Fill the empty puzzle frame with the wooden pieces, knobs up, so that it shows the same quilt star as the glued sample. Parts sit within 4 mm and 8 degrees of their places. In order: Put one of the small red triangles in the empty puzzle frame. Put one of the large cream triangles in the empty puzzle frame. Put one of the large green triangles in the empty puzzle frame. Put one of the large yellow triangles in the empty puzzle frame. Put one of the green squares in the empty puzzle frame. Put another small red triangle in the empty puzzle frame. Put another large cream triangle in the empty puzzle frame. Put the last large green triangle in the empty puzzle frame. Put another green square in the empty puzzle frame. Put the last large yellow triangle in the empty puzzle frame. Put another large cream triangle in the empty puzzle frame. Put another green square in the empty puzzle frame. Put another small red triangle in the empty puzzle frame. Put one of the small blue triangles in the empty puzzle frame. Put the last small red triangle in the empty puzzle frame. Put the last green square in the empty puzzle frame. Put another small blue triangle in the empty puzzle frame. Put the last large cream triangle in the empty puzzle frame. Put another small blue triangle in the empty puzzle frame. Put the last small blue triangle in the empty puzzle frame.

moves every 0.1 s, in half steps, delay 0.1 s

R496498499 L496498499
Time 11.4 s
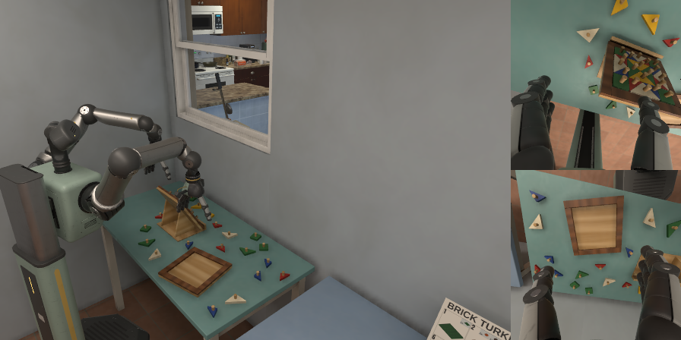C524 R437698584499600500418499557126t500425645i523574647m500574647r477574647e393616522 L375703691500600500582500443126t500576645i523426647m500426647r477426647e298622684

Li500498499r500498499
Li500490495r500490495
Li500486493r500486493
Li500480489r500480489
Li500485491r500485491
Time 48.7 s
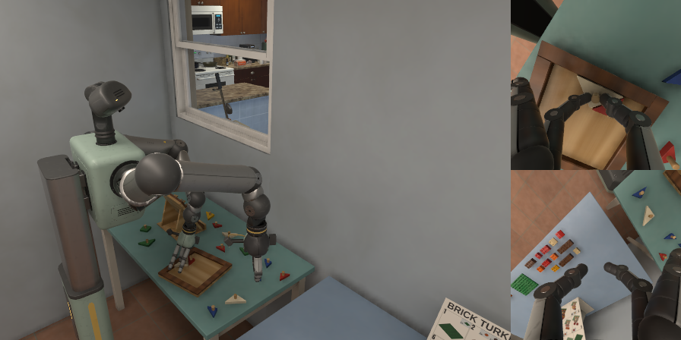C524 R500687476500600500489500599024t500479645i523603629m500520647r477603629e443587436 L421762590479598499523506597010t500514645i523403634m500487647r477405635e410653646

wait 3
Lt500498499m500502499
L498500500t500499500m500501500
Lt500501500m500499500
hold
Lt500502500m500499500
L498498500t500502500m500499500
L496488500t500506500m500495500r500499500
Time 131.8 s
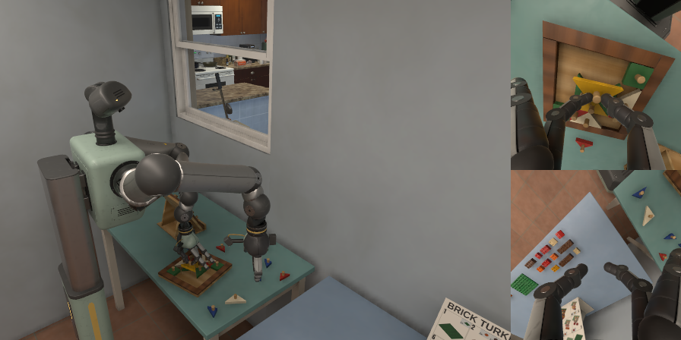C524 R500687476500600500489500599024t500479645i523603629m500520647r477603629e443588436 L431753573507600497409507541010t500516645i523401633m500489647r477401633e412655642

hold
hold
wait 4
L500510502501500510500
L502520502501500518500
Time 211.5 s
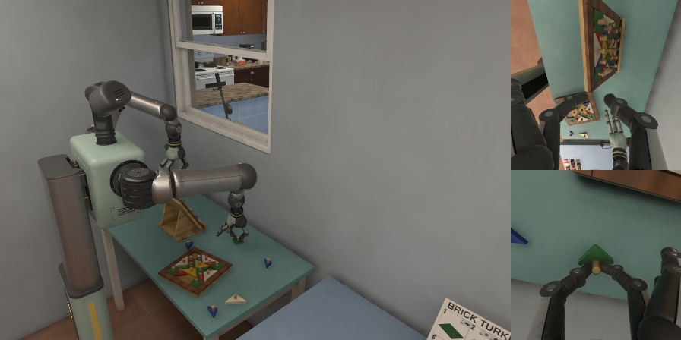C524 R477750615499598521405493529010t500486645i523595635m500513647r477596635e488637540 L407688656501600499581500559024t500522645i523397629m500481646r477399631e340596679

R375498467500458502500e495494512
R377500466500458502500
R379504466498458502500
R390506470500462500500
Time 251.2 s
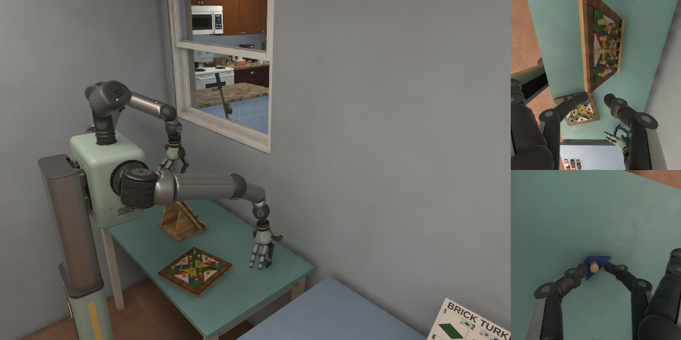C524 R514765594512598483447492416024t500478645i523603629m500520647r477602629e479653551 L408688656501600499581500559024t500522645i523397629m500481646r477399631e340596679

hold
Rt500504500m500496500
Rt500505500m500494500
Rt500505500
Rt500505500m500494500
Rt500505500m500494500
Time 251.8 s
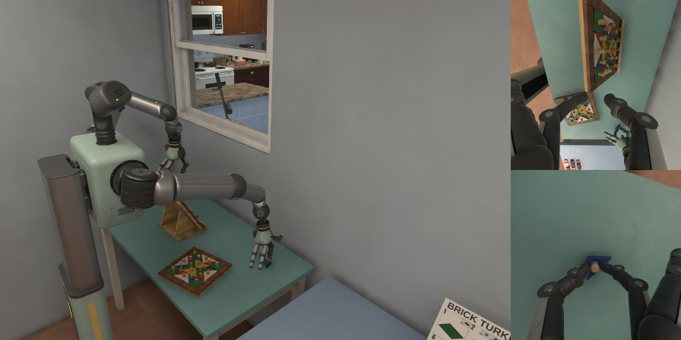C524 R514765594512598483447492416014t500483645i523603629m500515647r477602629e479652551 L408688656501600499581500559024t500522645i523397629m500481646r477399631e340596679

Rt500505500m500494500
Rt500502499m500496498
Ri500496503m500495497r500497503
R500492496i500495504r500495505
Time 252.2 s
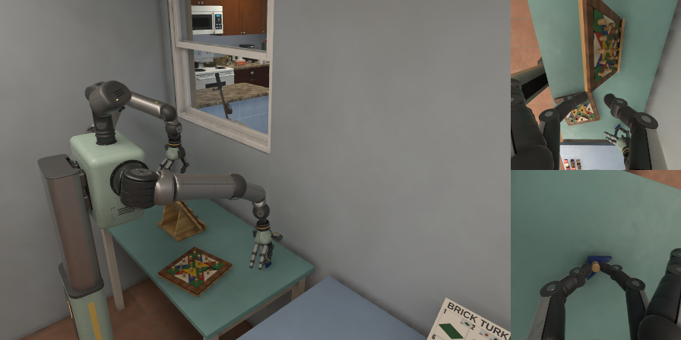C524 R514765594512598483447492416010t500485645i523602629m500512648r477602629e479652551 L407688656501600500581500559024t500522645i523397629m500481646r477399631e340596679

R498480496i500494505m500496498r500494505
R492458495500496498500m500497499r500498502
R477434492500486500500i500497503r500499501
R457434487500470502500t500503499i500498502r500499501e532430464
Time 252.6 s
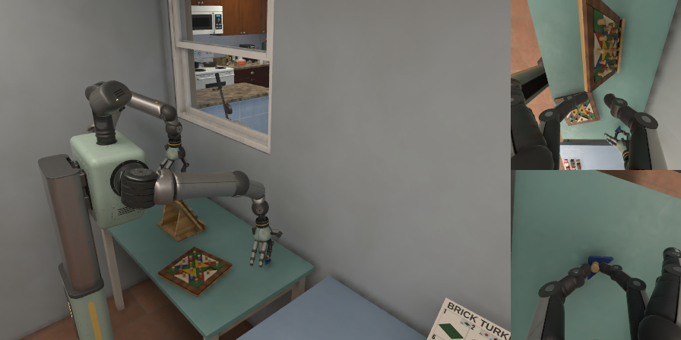C524 R513758594513598483449492414010t500484645i523596634m500512646r477598633e482649549 L408688656501600499581500559024t500522645i523397629m500481646r477399631e340596679

R432458479500452502500r500499500e528440464
R412480474500440500500i500502499e522462466
R406494472500434500500e516482471
R404498473498432502500e514498469
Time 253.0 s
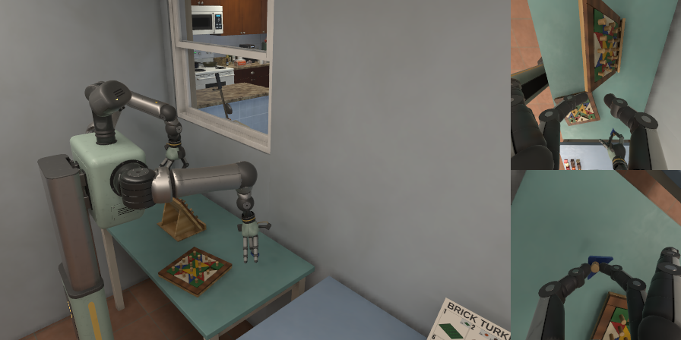C524 R498750590519598490485493401010t500484645i523596635m500512647r477594636e489636540 L407688656501600499581500559024t500522645i523397629m500481646r477399631e340596679

R402500473498432502500e510504475
R404500473500432502500
R404500473500432502500
R404500473498432500500
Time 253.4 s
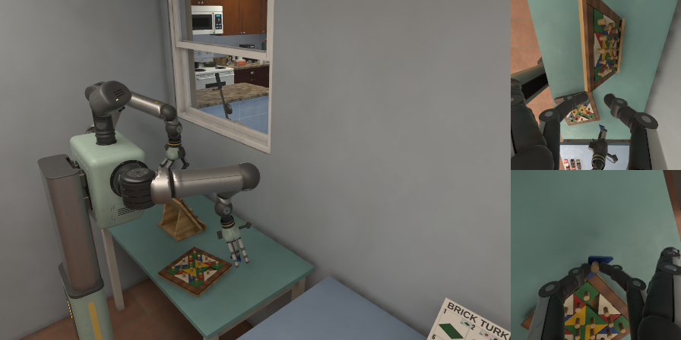C524 R477750584521598500537492407010t500484645i523596635m500512647r477593637e491635534 L408687656501600499581500559024t500522645i523397629m500481646r477399631e340596679

R404502475498432500500
R412506474500438502500e500522496
R420508475500444502500e501532492
R443506482500458502500
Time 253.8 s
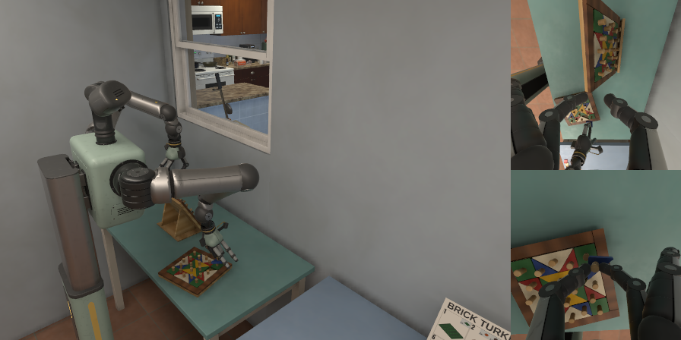C524 R457751579518598510577492437010t500484645i523596635m500512647r477593637e491636535 L407687656501600499581500559024t500522645i523397629m500481646r477399631e340596679

R467504490500476502500
R484502495500490500500
R494500496500496500500
hold
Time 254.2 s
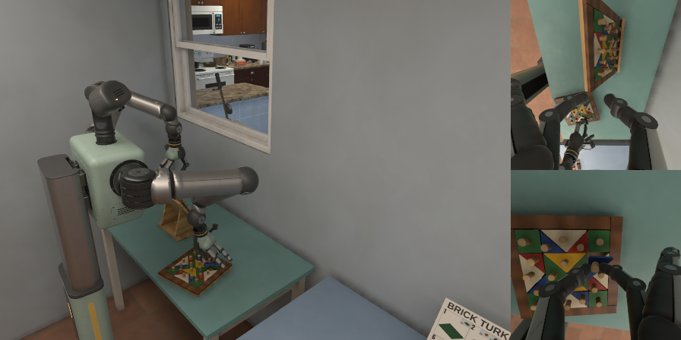C524 R450753577516598512587492451010t500484645i523596635m500512647r477593637e490639536 L408688656501600500581500559024t500522645i523397629m500481646r477399631e340596679

hold
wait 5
R500500498
hold
hold
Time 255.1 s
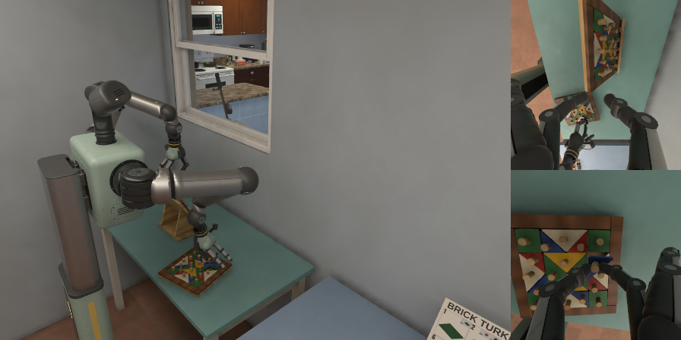C524 R450753577516598513587492451010t500484645i523596635m500512647r477593637e490639536 L408688656501600500581500559024t500522645i523397629m500481646r477399631e340596679

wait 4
R502502498504498506500
R502506496509494511500
R502516494507494512500e516516447
R502522496505496508500e509530457
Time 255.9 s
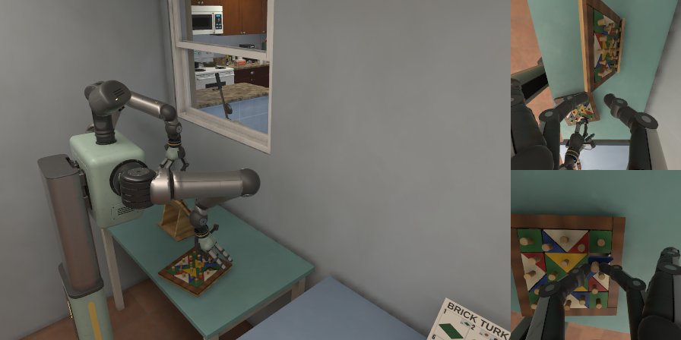C524 R451753578513598515588496452010t500484645i523596635m500512647r477593637e492639530 L407688656501600499581500559024t500522645i523397629m500481646r477399631e340596679

R500520498e506530470
R500514498e503524480
R498510498
R498508498
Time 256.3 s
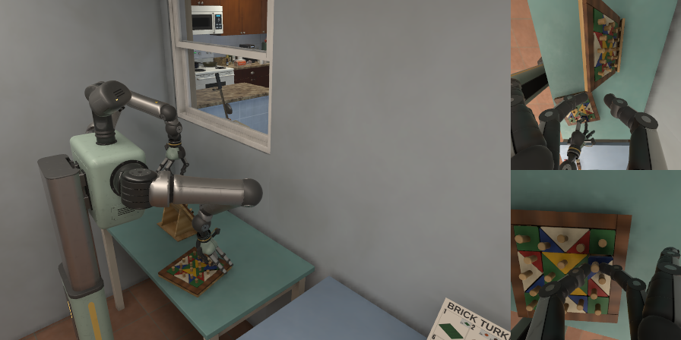C524 R451758577507598518589502454010t500484645i523596635m500512647r477593637e493645524 L408687656501600500581500559024t500522645i523397629m500481646r477399631e340596679

R500506498
R500506498
hold
hold
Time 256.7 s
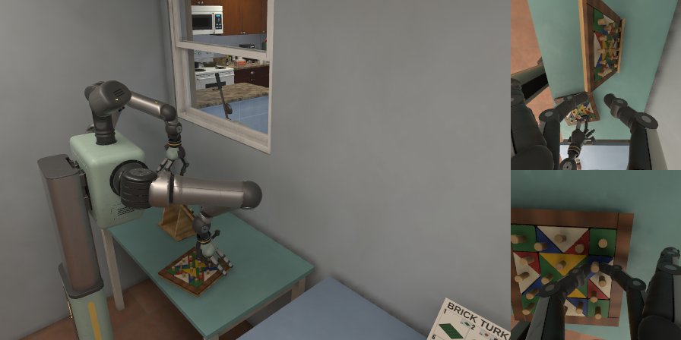C524 R451760577507598518589502454010t500484645i523596635m500512647r477593637e493647524 L408688656501600500581500559024t500522645i523397629m500481646r477399631e340596679

hold
R500504498
R500508498
R498508498
R498506498
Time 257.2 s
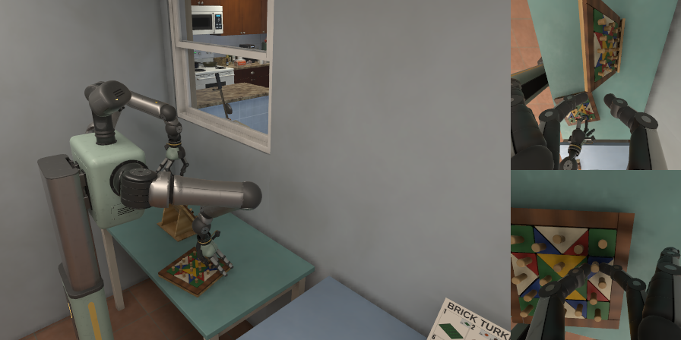C524 R451760577508598518589502454010t500484645i523596635m500512647r477593637e493648524 L408688656501600500581500559024t500522645i523397629m500481646r477399631e340596679

hold
R500500498
R500500498
hold
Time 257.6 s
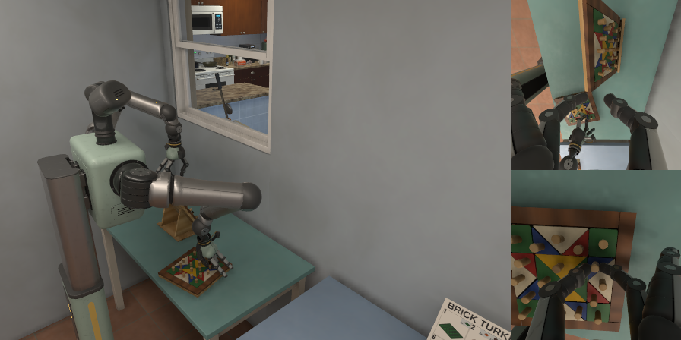C524 R451762577507598518589502454010t500484645i523596635m500512647r477593637e492648524 L408688656501600500581500559024t500522645i523397629m500481646r477399631e340596679

hold
Ri500501499m500498499r500504497
R498500498t500501500m500499500r500501499
Rt500499500i500501500m500501500r500501500
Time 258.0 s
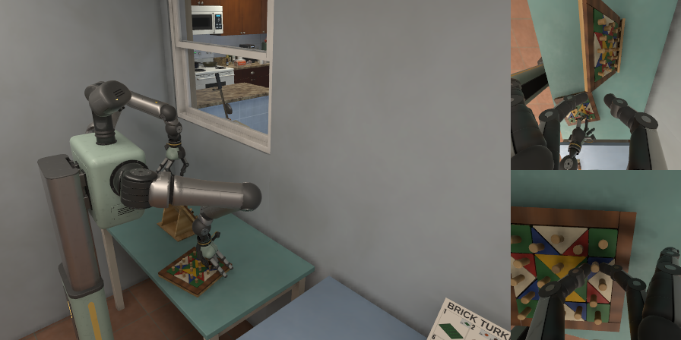C524 R451762577507598518589502454010t500484645i523596635m500512647r477593637e492648524 L408688656501600500581500559024t500522645i523397629m500481646r477399631e340596679

R500500498i500501499
Rt500498500m500501500r500501499
R500496498t500498500m500501500r500499500
R500488496t500496500i500499501m500503500r500501500
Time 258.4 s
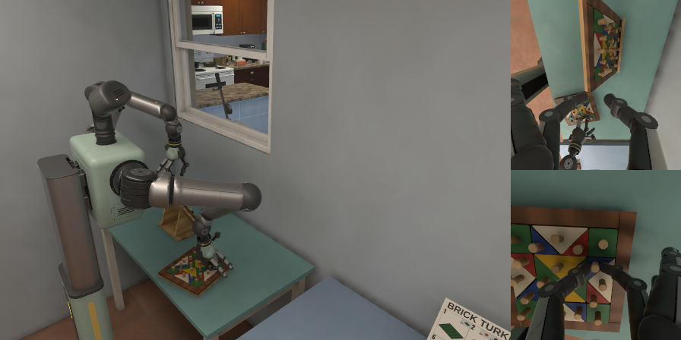C524 R451762577507598518589502454013t500483645i523596635m500513647r477593637e492649524 L408688656501600500581500559024t500522645i523397629m500481646r477399631e340596679

R502474494t500495500i500503498m500507500r500504498
R507450481498500502500t500497500i500505496r500507495
R516426465494500502500i500505495m500504500r500507494
R530412438490500505500i500504496
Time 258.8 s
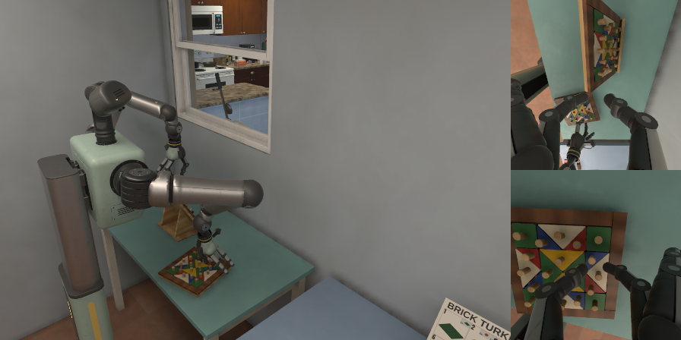C524 R452754575507598517589502454023t500479645i523599632m500519647r477597634e494644521 L408688656501600499581500559024t500522645i523397629m500481646r477399631e340596679

R542412413486500505500i500503497
R547428398484500505500i500503498r500504496
R549448396484500507500r500503498e498468380
R544472407486500507500i500504496e490490390
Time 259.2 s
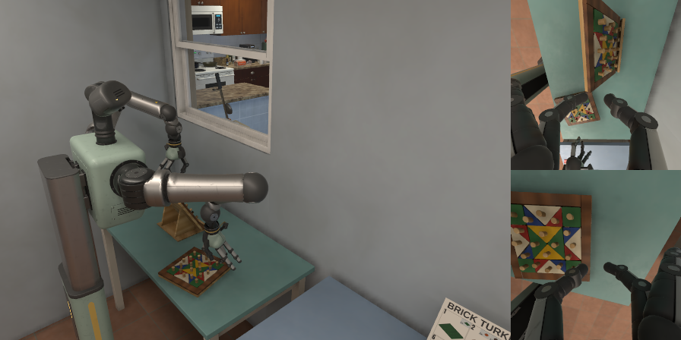C524 R461737556503600508589500454023t500479645i523600632m500520647r477598633e497629502 L408688656501600499581500559024t500522645i523397629m500481646r477399631e340596679

R535490423488500505500i500502498r500504496
R523498452492500503500r500503497
R510500477494500500500
hold
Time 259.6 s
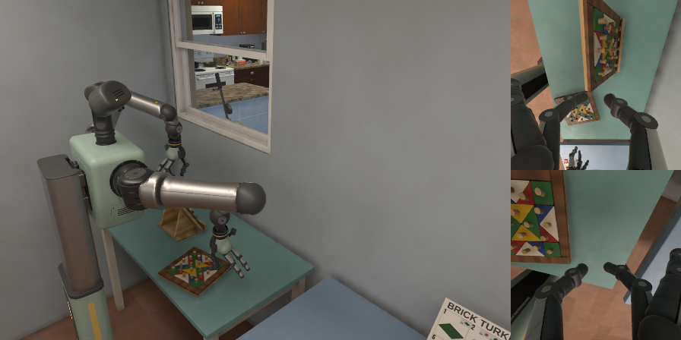C524 R468735542500600501589500454023t500479645i523602629m500520647r477601630e494628483 L408687655501600500581500559024t500522645i523397629m500481646r477399631e340596679

hold
hold
hold
hold
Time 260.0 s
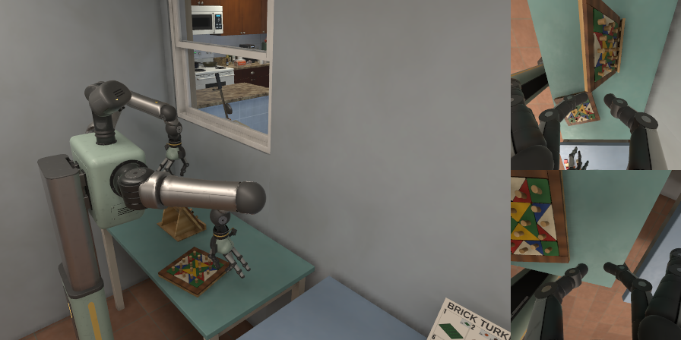C524 R468735541500600500589500454023t500479645i523602629m500520647r477602629e494628483 L408688656500600500581500559024t500522645i523397629m500481646r477399631e340596679

hold
hold
hold
hold
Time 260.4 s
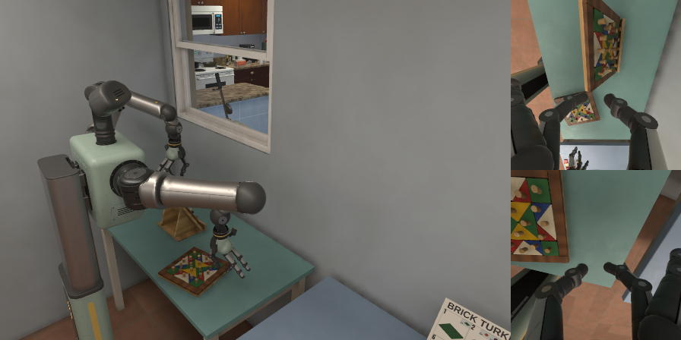C524 R468735541500600500589500454023t500479645i523602629m500520647r477602629e494628483 L408687655501600500581500559024t500522645i523397629m500481646r477399631e340596679

hold
hold
hold
hold
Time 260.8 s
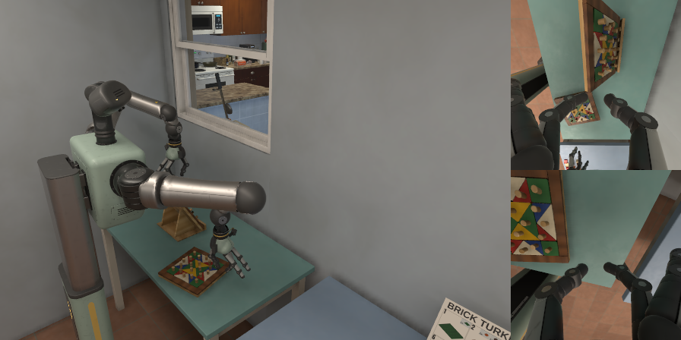C524 R468735541500600500589500454023t500479645i523602629m500520647r477602629e494628483 L408687656501600500581500559024t500522645i523397629m500481646r477399631e340596679

done
